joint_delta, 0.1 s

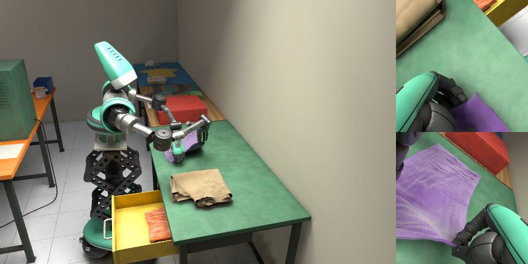R joints 76 46 -71 86 104 -68 -51, 528 -129 924, -1 1 -100, 11 99 0, 0, tips 15 38 125, 21 50 126, 8 51 126, -12 47 121, -27 49 110. L joints 77 4 -93 87 72 -70 -3, 362 -135 825, -2 38 -93, -4 92 38, 43, tips 14 -18 124, 21 -75 126, 4 -76 126, -13 -75 121, -28 -78 109. Torso joints 260. Base. Camera 72 -1836 1841, 23 87 -43, 97 -25 1

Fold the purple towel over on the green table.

R506500504503501492507500t505540479i498478490m497487494r500500500l500500500 L500508501501502501493500t500500500i500500500m500500500r500500500l500500500 B500500500
